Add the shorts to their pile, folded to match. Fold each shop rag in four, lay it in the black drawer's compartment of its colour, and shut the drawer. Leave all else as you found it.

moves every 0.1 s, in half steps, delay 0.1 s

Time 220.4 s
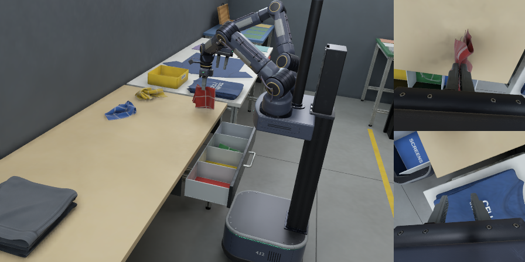C525 R551655827491598485415500552041e622559816 L525671765499600500522501598003e546577700

L507496429
L506498428498502499500
L507498429
L509496428
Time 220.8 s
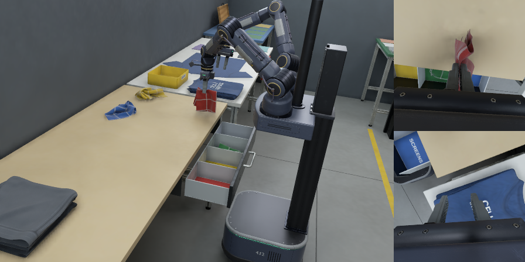C525 R551655827491598485415500552041e622559816 L526671751500600499522501597003e546570689

L507496427500502500500
L506496428
L507498429e513476454
L509496431
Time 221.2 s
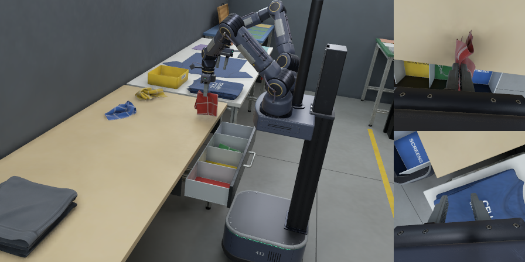C525 R551655827491598485415500552041e622559816 L528670735500600500523500597003e548564676

L509496428
L507496427500502500500
L507498429
L507498429
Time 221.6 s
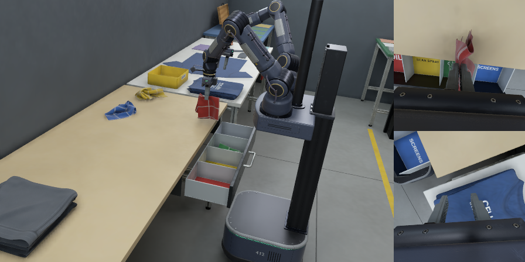C525 R551655827491598485415500552041e622559816 L529670722500600500524500597003e551561668

L507498429500502500500
L506496428
L506496428e525484461
L507498429
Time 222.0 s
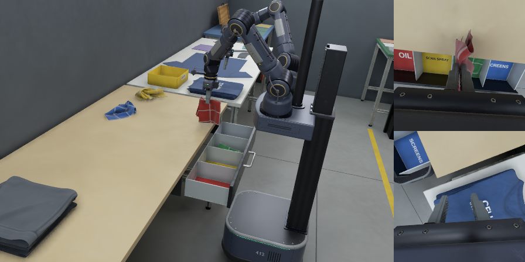C525 R551655827491598485415500552041e622559816 L530670707500600500525500597003e555558657

L507500429498502499500
L505504430
L503504428
L503506428
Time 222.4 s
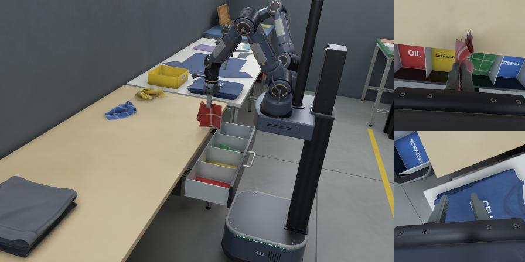C525 R551655827491598485415500552041e622559816 L531670691500600499526500597003e561555647

L503508428
L502508430499502502500
L502508430
L502508430
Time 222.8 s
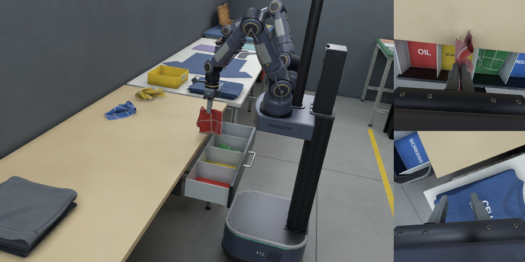C525 R551655827491598485415500552041e622559816 L531672677500600499526501596003e566554641

L502510430
L503510431500502500500
L503510431
L502508430e519506466
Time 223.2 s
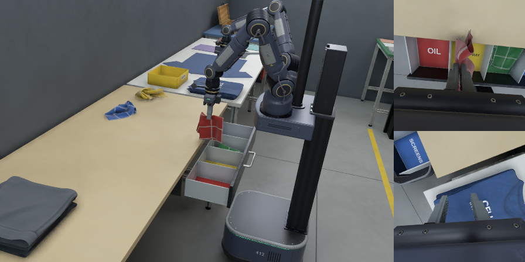C525 R551655827491598485415500552041e622559816 L531674665500600499527501596003e569553636

L500508429e519512456
L503508428e520514455
L503510428e519514456
L502510430500502500500e519516456
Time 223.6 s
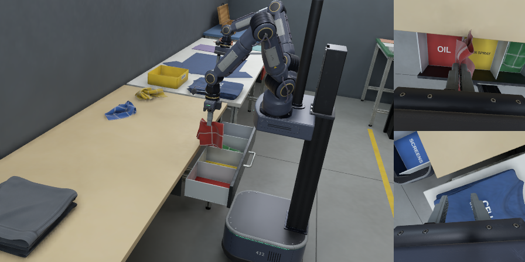C525 R551655827491598485415500552041e622559816 L531676650500600499527501596003e573555628

L502510430e522522449
L503510431e529532434
L503510431e539546419
L502510433500502500500e545560411
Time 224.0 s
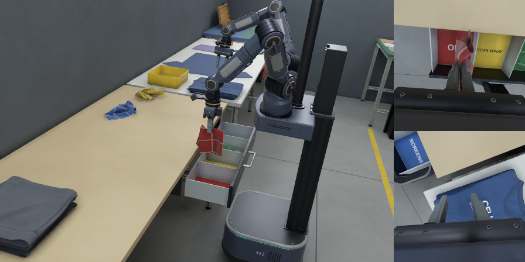C525 R551655827491598485415500552041e622559816 L531678636500600499528501596003e578560618

L502514436e547572412
L502520440e544578418
L502526448e536578432
L501532460e521568451
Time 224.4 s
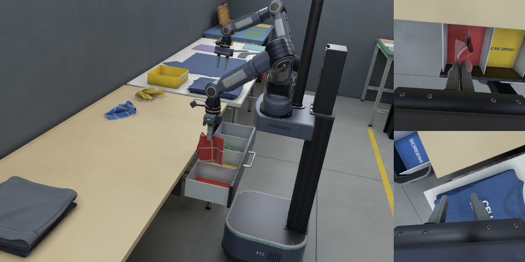C525 R551655827491598485415500552041e622559816 L531682623500600500529500596003e587574600

L502536471e513556464
L502534484e505548474
L503530492e501536483
L502518497e499516492
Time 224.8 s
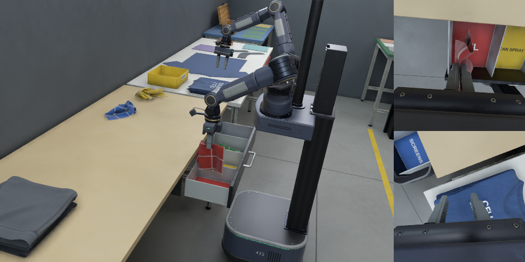C525 R551655827491598485415500552041e622559816 L531689618500600500529500596003e591586591

Le497508498
L502498501
hold
hold
hold
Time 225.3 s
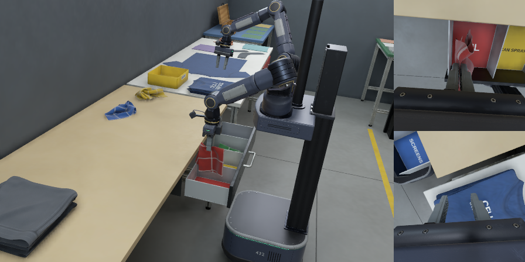C525 R551655827491598485415500552041e622559816 L532691618500600499529501596003e591589590

L502498501
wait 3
L501500493499498502500
L498504483499496502500
L495506473499494502500
L494508469497494500500
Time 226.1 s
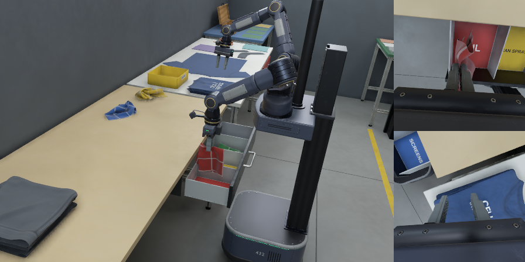C525 R551655827491598485415500552041e622559816 L531691616500600499528501596003e591589590

L493508467496494502500
L492508465496494502500
L493508464496492502500
L493508464497492500500
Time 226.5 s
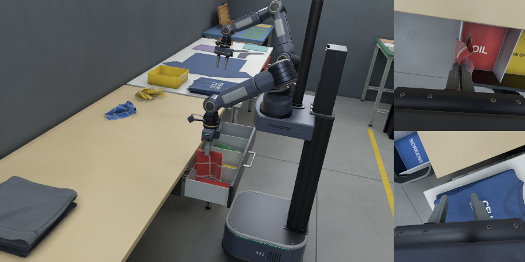C525 R551655827491598485415500552041e622559816 L529693610499600497523503597003e591590589

L493508464497492500500
L493510464496492502500e499516494
L494514469494492501500e498518493
L496518476494494501500
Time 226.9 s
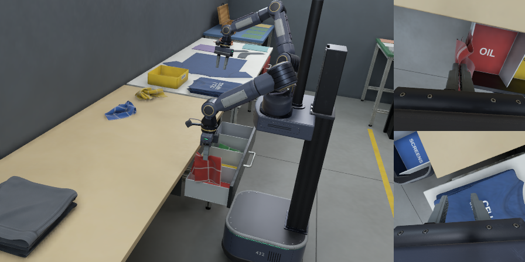C525 R551655827491598485415500552041e622559816 L527696601499600494517506598003e591594588

L498524486
L502532491496500502500
L501536496496500502500
L501536496493500502500
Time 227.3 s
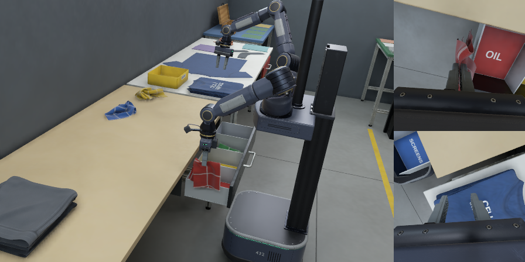C525 R551655827491598485415500552041e622559816 L527702598498600491515509598003e589598587

L501536498
L503534500494500501500
L504532501494500501500
L503530505494500501500
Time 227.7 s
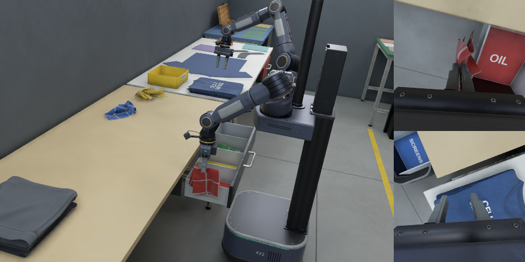C525 R551655827491598485415500552041e622559816 L527708598498599488515512598003e587601587

L506524515494502501500e491518498
L509518525493504502500
L510512529493506502500
L512510533493506502500
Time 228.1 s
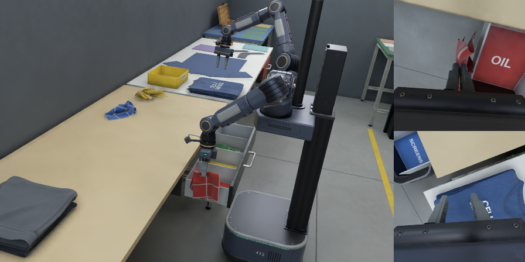C525 R551655827491598485415500552041e622559816 L528714601497599483516517597003e583605587

L512510533493504502500
L511510534492504501500
L511512531492504501500
L511512531493506502500e482520504
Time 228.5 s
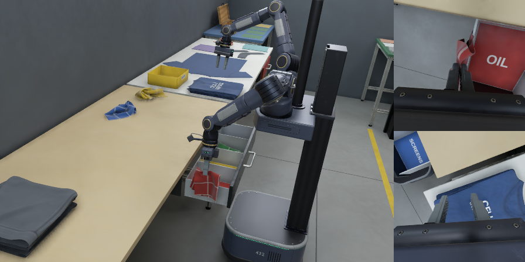C525 R551655827491598485415500552041e622559816 L530717608495597478520522595003e579607588

L512514530494506501500e487522500
L510518529493504502500e483528502
L510520529493504502500e478526505
L509520530493506502500e477530507
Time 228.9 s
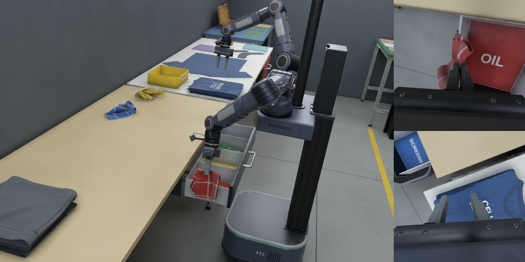C525 R551655827491598485415500552041e622559816 L532720614493596474522527594003e576612589

L510520529492506501500e478530505
L510520529493504502500e479534507
L510520529493504502500e479532507
L510520529494504501500e477532510
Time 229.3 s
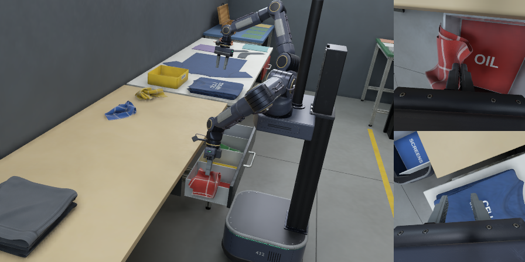C525 R551655827491598485415500552041e622559816 L534725620491595469525532591003e572618590

L509520527e480534509
Re500500500 L510522529e484534508
L510524529499500502500e487536507
L509524527
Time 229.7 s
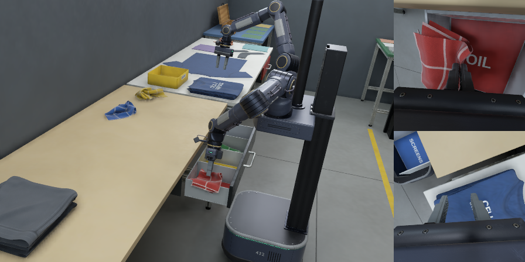C525 R551654827491598485415500552041e622559816 L535729626490594468527534590003e568625592

L509522525
L508518522
L506514518
L504510514
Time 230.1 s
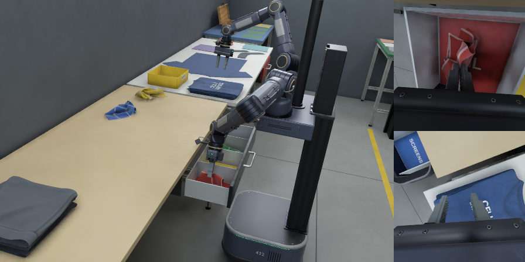C525 R551655827491598485415500552041e622559816 L537734631490594467526534590003e566630593

L504506508
hold
hold
hold
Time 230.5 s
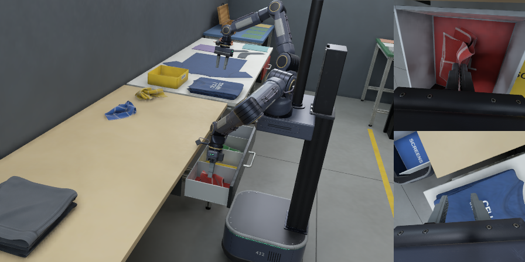C525 R551655827491598485415500552041e622559816 L537735633490594467526534590003e565632594

L502500501
L502502504503500500500
L503504505504500498500
L505506507504500498500e505506497
L505508509504502498500e504510498
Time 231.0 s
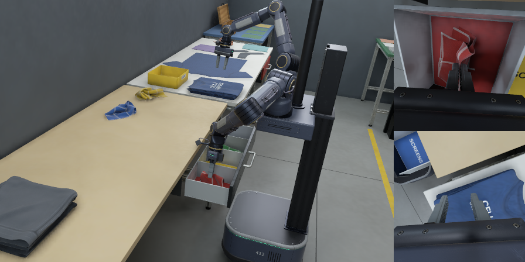C525 R551655827491598485415500552041e622559816 L538736633491595469527532591003e565632594

L505508509507500498500e507510498
L504508508507500498500
L504508508507500498500
L505510509506500499500
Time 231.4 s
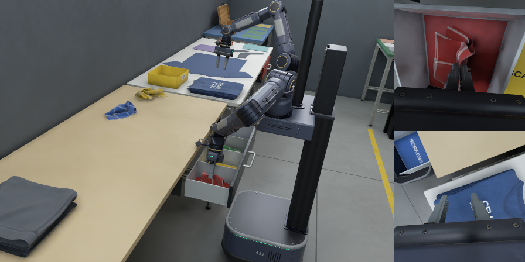C525 R551655827491598485415500552041e622559816 L538738635492596474528527592003e566634594

L505510509506500499500
L504508508507500498500
L504508508507500498500
L504508508507500498500
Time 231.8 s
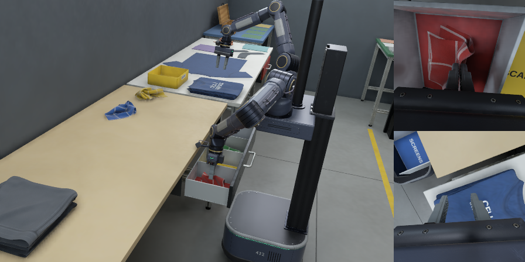C525 R551655827491598485415500552041e622559816 L539740637493597477528523593003e567635594

L505508509507500498500
L504506508507500498500
L504506508507502498500
L504506508507502498500
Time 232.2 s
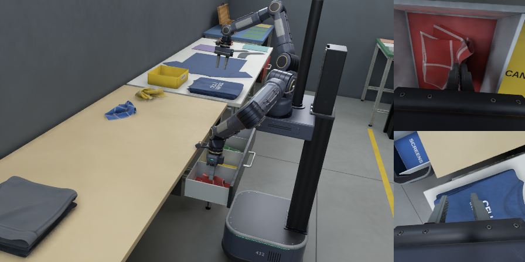C525 R551655827491598485415500552041e622559816 L539742639495598482528518594003e567635593

L505506507507500498500
L505506507507500498500
L502504507508500499500e511506496
L504504508508500499500
